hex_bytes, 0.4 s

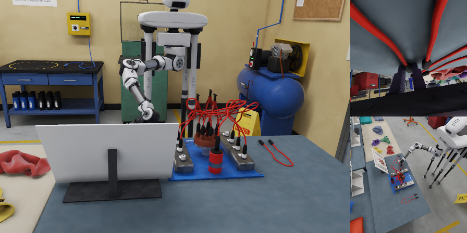R -258 590 1234, -73 68 2, -2 1 -100, 16. Base. Camera 605, 1 33 94, 100 -4 0

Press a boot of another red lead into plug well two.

7817ED6C58918E588DFED800800800
